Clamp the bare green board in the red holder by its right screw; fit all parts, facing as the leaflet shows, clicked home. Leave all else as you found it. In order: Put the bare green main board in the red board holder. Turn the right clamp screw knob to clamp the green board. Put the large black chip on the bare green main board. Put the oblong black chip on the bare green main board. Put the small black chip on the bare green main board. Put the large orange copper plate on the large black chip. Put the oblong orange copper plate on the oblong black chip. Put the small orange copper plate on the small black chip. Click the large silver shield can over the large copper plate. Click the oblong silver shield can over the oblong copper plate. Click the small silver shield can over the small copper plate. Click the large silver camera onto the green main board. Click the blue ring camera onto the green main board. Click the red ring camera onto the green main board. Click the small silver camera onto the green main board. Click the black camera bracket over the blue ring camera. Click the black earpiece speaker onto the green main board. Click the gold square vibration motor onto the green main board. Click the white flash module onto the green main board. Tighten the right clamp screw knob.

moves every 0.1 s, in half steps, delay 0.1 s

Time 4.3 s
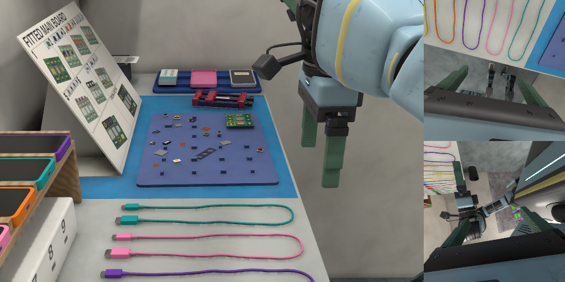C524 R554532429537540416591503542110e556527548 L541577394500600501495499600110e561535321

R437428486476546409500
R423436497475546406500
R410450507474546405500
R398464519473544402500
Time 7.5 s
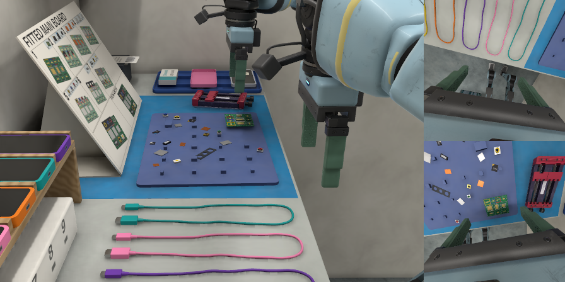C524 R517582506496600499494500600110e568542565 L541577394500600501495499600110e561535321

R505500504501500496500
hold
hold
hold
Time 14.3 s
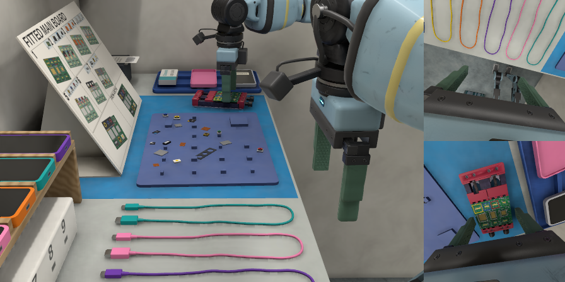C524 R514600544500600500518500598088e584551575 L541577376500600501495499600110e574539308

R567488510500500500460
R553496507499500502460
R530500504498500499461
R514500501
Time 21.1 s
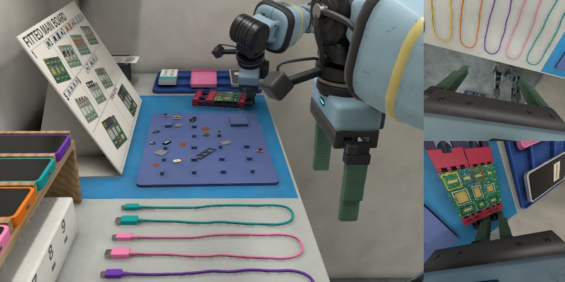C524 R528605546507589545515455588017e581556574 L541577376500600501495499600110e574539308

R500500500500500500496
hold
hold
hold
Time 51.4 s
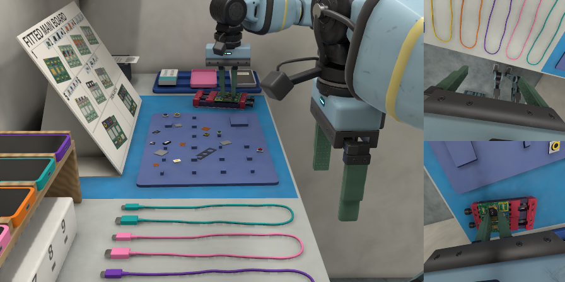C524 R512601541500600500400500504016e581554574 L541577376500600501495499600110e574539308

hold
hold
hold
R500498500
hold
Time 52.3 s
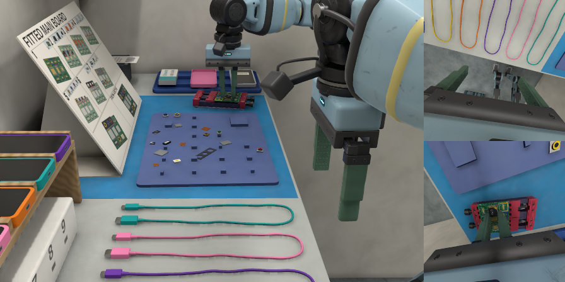C524 R512601541500600500400500504016e581555574 L541577376500600501495499600110e574539308

hold
hold
R500502500500500500505
hold
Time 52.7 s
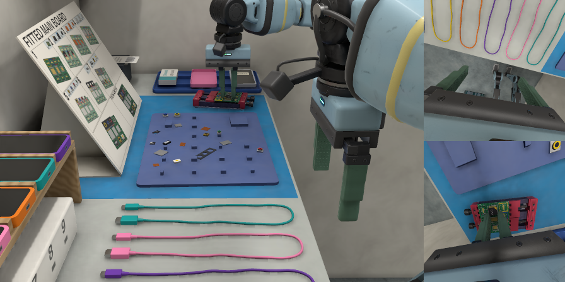C524 R512601541500600500400500504018e581555574 L541577376500600501495499600110e574539308

hold
hold
R500500500500500500508
R500490500
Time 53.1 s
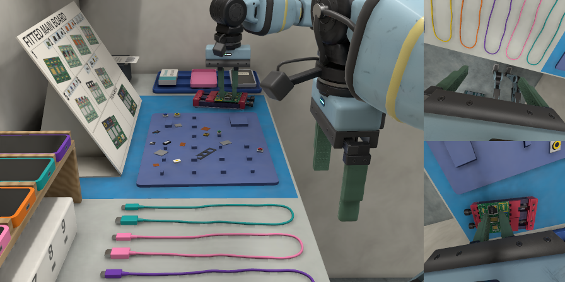C524 R512601541500600500400500504021e581555574 L541577376500600501495499600110e574539308

R500480500
R500482500
hold
hold
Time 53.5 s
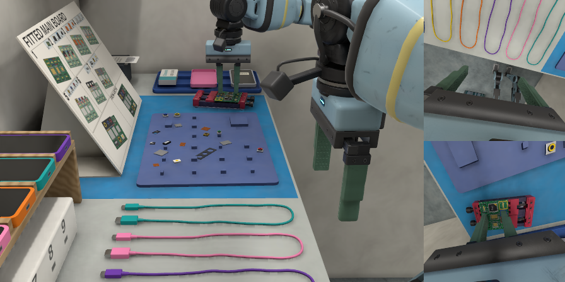C524 R512598541500600500400500504029e581554574 L541577376500600501495499600110e574539308

hold
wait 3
R482492481502504501500
R462484457503510500478
R443486434506520499500
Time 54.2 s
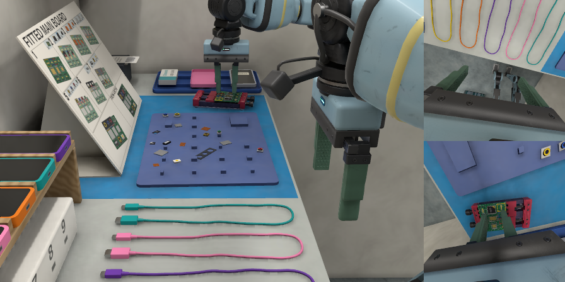C524 R511598540500600500400500505029e580554573 L542577376500600501495499600110e574539308

R430494421507530501500e415490443
R426500416507534501500e412486430
R426500413507534498500
R426502413507534498500
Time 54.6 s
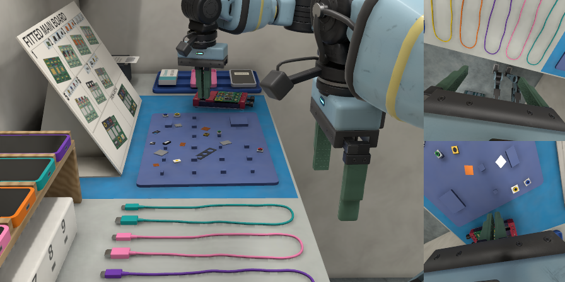C524 R495596521501600505404500528004e562552561 L541577376499600501495499600110e574538308

R425504415507534498500
R426500416507534501500
R431498419507532501500
R438500430506526499500
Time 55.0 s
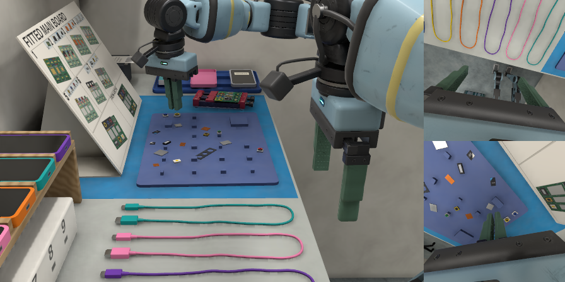C524 R481596505505600508413500549004e545551539 L541577376500600501495499600110e574538308

R448504443504522498500
R464514461503514500500
R479520478502506501500
R489516491
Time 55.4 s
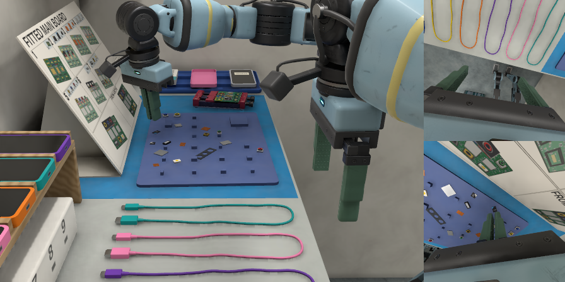C524 R470598491509599510422500563004e536551517 L541577376500600501495499600110e574538308

hold
hold
hold
hold
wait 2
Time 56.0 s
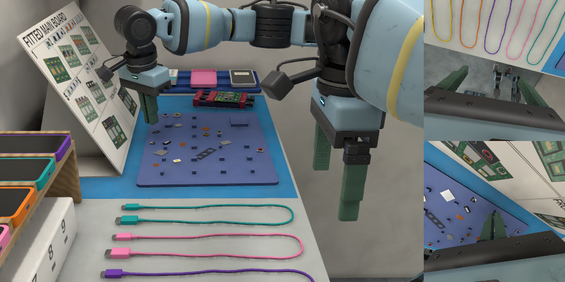C524 R469599491508599510422500563004e536551515 L541577376500600501495499600110e574538308

R513510513500498500500
R523518526500494500500
R525522530498492499500
R520520523498494499500
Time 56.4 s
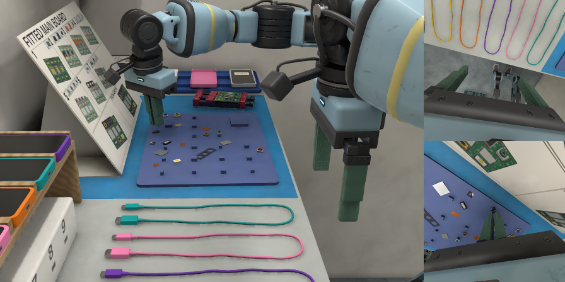C524 R472602494507599511421499561004e537553521 L541577376500600501495499600110e574538308

R510520513
R502518504500498500500
R500510500
hold
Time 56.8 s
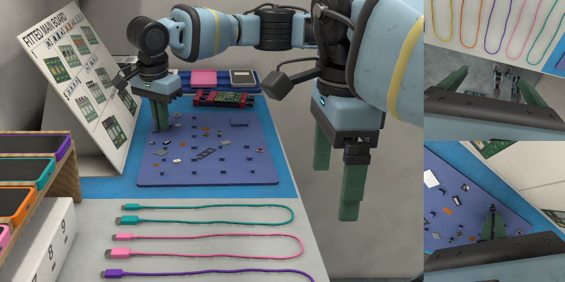C524 R474606497507599511419500559004e539556526 L541577376500600501495499600110e574538308

hold
R500502500
R500504500
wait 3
R501504496501514498500
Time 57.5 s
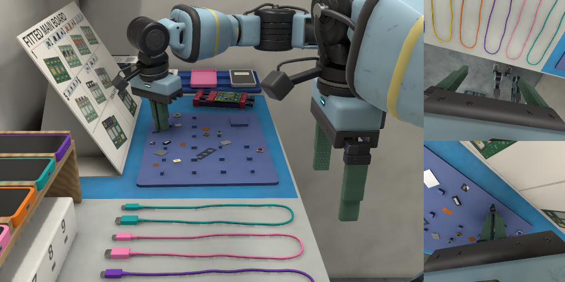C524 R474606497507599510419500559004e539556526 L542577376500600501495499600110e574538308

R499502492501528498500
R497502488501536498500
R497502488504540498500
R497502488504544498500
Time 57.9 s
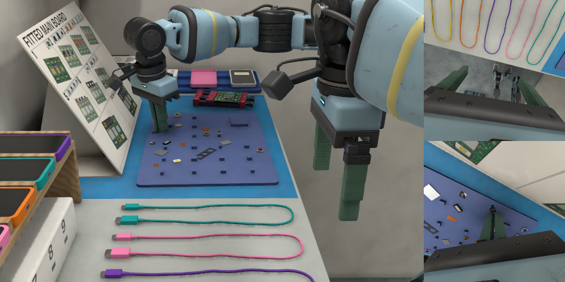C524 R474606495511599510433500574004e538556524 L542577376500600501495499600110e574538308

R496502489502544497500
R496502489501544498500
R496502489501544498500
R496502492500544500500e494494488
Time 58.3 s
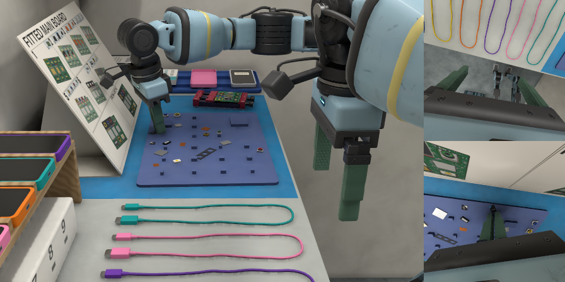C524 R473606493515599507461500592004e536556518 L542577376500600501495499600110e574538308

R495502493500544500500
R495502493500538500500
R493502492500532500500
R494502495502520501500
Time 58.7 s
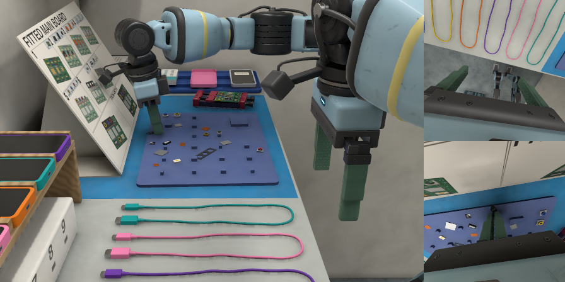C524 R473606491518598502490500600004e536556515 L542577376500600501495499600110e574538308

hold
R500498500
R499494502499500502500
R484490500500500510500
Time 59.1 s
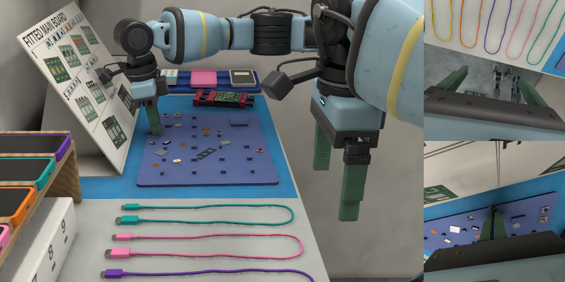C524 R472606490517598501496500600004e536556515 L541577376500600501495499600110e574538308

R467490499499498520520
R460494499500498523500
R462500500498500522500
R476500498499500514500
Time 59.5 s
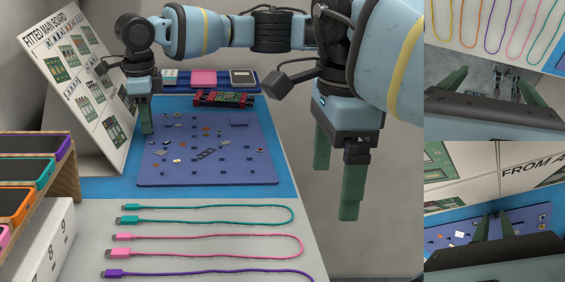C524 R466604490504600501496500600024e536555516 L542577376500600501495499600110e574538308

hold
hold
hold
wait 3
R502478501500508500500
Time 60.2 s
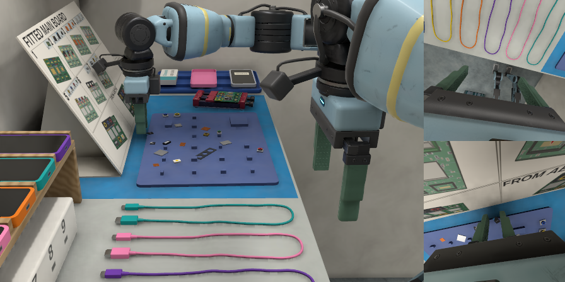C524 R464604490500600500496500600024e536555517 L541577376500600501495499600110e574538308

R502458504500522503486
R503460505501546506500
R505478509501568506500
R505490509502578507500e505492522
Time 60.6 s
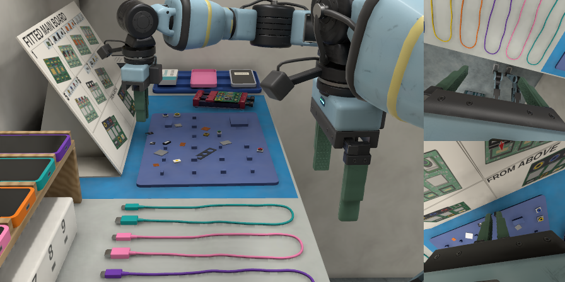C524 R464598491498600500514500599010e537553519 L542577376500600501495499600110e574538308

R505496509503580505500
R507498508503582505500
R507502508505580507500
R505502509506578505500
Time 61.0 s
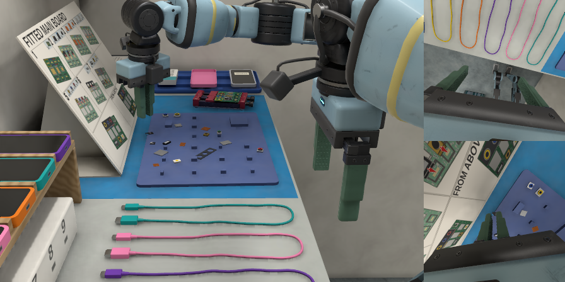C524 R465596493495600505572500569010e537552522 L541577376500600501495499600110e574538308

R505504509508576503500
R505506507506566502500e496500489
R505510504504554501500e499498492
R503520502503536502500
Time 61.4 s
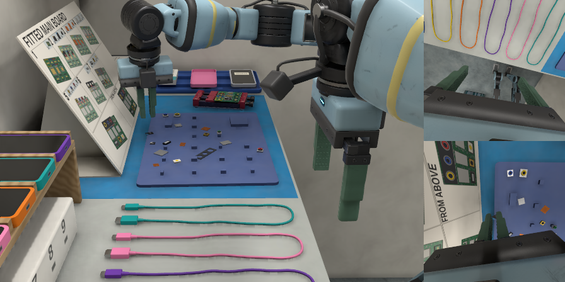C524 R466597495497599511596500528010e537553521 L541577376500600501495499600110e574538308

R502526501502518501500
R500520503
hold
hold
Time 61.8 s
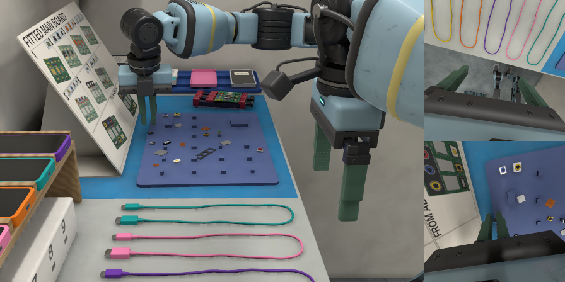C524 R467601495499599513599500511010e537554521 L541577376500600501495499600110e574538308

hold
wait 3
R498484499500488500500
R498470496498470499514
R496472492494448498500
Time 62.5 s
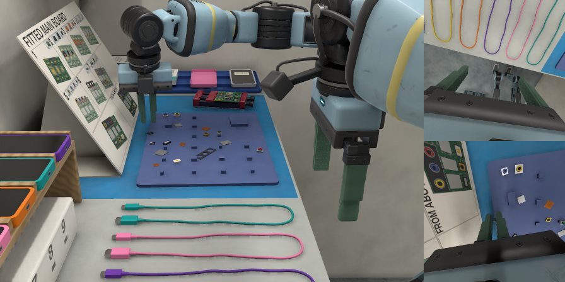C524 R467599495498599513598500518010e537554521 L541577376500600501495499600110e574538308

R496486492492430497500
R493496492492422497500
R493500492494420495500e500492503
R493500492495420493500
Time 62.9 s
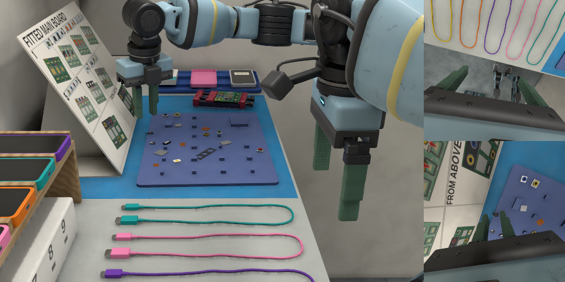C524 R466596493495600506577500564024e538553523 L541577376500600501495499600110e574538308

R493500492495420493500
R496504492495420493500
R496508492498424493500
R495514493499436494500
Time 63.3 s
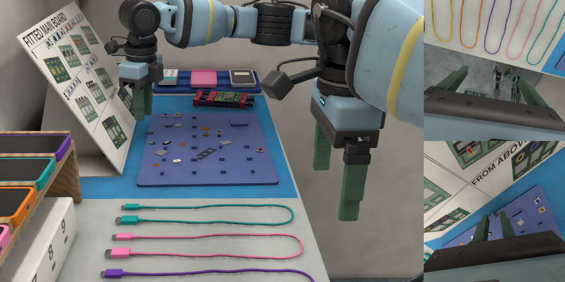C524 R464597492497600500527500596024e537552521 L541577376500600501495499600110e574538308

R497524495499448494500
R498532496500468497500
R498532499
R500522500
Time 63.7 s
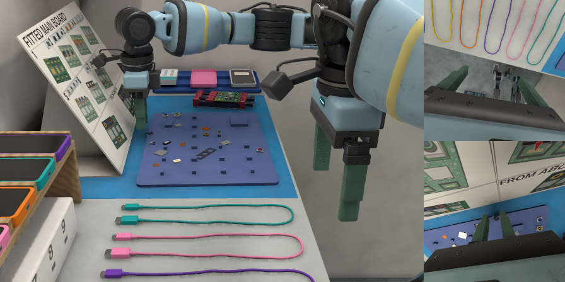C524 R464601491500600500496500600024e536554517 L541577376500600501495499600110e574538308

hold
hold
hold
hold
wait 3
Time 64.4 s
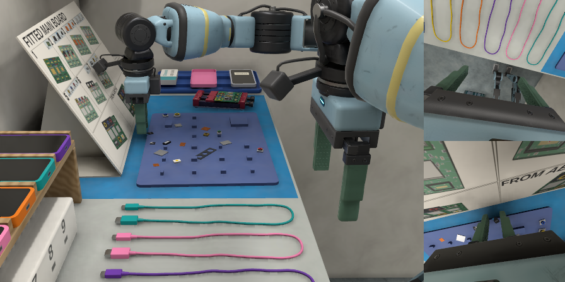C524 R464604491500600500496500600024e536555517 L541577376500600501495499600110e574538308

hold
hold
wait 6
R499478502500508500500
R500456503500520503486
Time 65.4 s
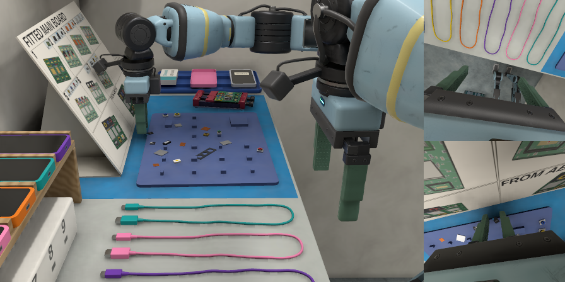C524 R464604491500600500497500600024e536555517 L541577376500600501495499600110e574538308

R503460505501544506500e503476518
R507480508501568506500
R505490509502578507500
R507496508503580505500
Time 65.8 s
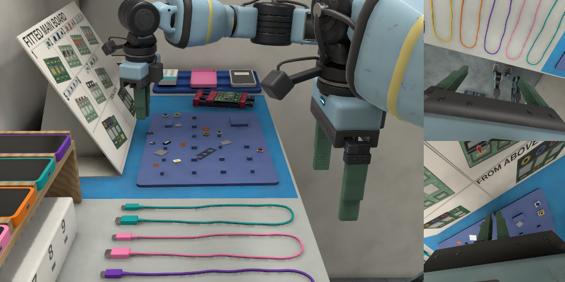C524 R464596492496600501534500594010e537552520 L542577376500600501495499600110e574538308

R507498508505580507500
R505500507505580507500
R504502508506578505500e501498498
R504504508508574503500e501496493
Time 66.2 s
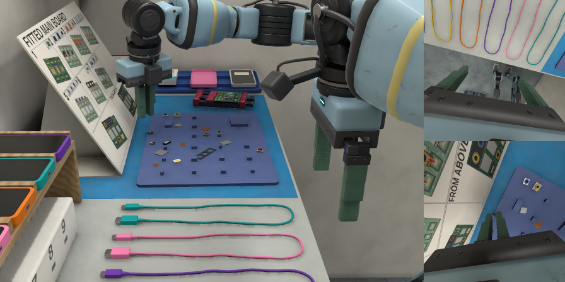C524 R466596494495600507581500558010e538553523 L542577376500600501495499600110e574538308

R505506507506566502500e499500492
R505510504503554502500e498506493
R503520502503534502500e497506498
R502526504503516500500e500508500
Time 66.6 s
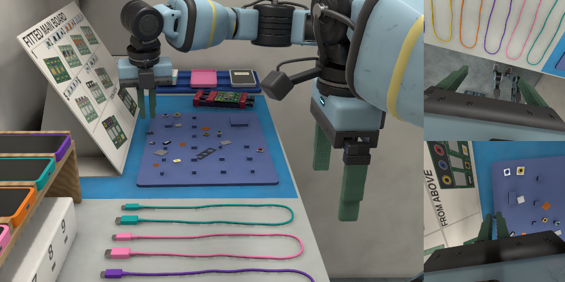C524 R467598495498599512598500517010e537553521 L541577376500600501495499600110e574538308

R500520503500506500500e500512500
Re500504500
R501502498500500500500
hold
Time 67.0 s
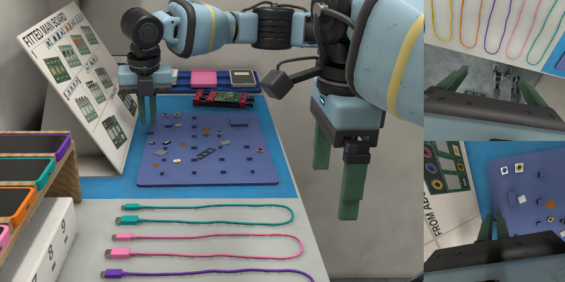C524 R467601495498599513599500513010e537554521 L541577376500600501495499600110e574538308

hold
hold
hold
R498482499498488499500
R498468496498472499514
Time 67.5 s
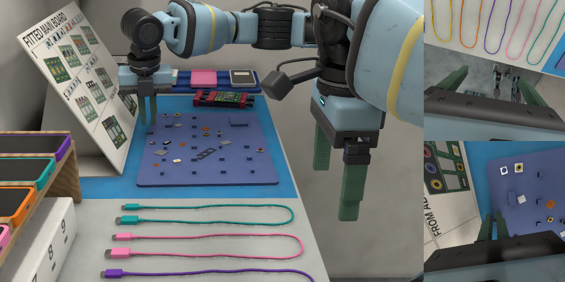C524 R467601495498599513599500513010e537554521 L541577376500600501495499600110e574538308

R495474493496448499500
R495488493492430497500
R493496492494422495500
R495498491494420495500
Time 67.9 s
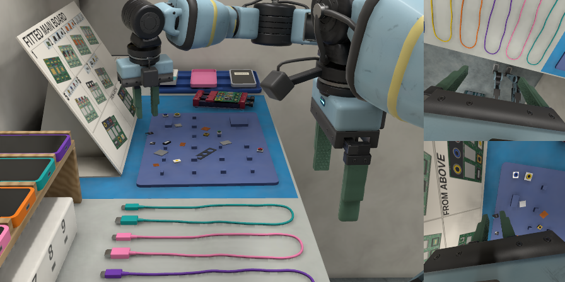C524 R466596494495600509588500547024e537552522 L542577376500600501495499600110e574538308

R495500491494420495500
R495502493495420493500e498492493
R495504493496422492500
R493506492498426493500
